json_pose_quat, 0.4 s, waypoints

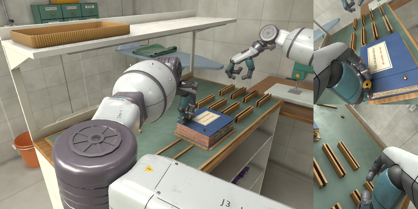R 929 -432 126, 0 0 -100, 75 66 0, 14, tips 24 34 133, 26 82 135, 9 54 93. L 827 9 90, 0 0 -100, -44 90 0, 18, tips 20 -37 153, 34 -77 155, 9 -75 154. Base. Camera 236 527 519, 76 -49 -43, -55 -83 -2
{"right": {"position": [0.929, -0.432, 0.126], "rotation": [0.002, 0.410, 0.912, 0.001], "gripper": 0.014, "thumb": [0.024, 0.034, 0.133], "index": [0.026, 0.082, 0.135], "middle": [0.009, 0.054, 0.093]}, "left": {"position": [0.827, 0.009, 0.090], "rotation": [0.000, 0.225, -0.974, 0.002], "gripper": 0.018, "thumb": [0.020, -0.037, 0.153], "index": [0.034, -0.077, 0.155], "middle": [0.009, -0.075, 0.154]}, "base": [0.000, 0.000, 0.000]}

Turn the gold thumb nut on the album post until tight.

{"right": {"position": [0.928, -0.432, 0.125], "thumb": [0.025, 0.034, 0.133]}, "left": {"position": [0.824, 0.008, 0.090], "rotation": [-0.003, 0.494, -0.870, 0.002], "gripper": 0.029, "thumb": [0.022, -0.032, 0.154], "index": [0.034, -0.083, 0.155], "middle": [0.009, -0.082, 0.155]}}
